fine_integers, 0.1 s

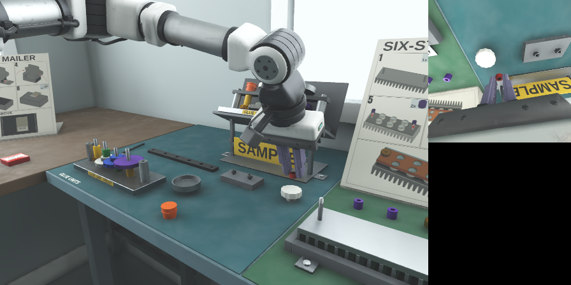R 699 -295 41, 37 -4 -93, 11 99 0, 14. Base. Camera 166 -443 269, 82 49 -30, 50 -87 -4
69880,-29545,4081,1504,27515,-228,1435,0,0,0

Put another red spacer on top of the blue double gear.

68515,-24763,6464,-477,27557,148,0,-4,-5,1
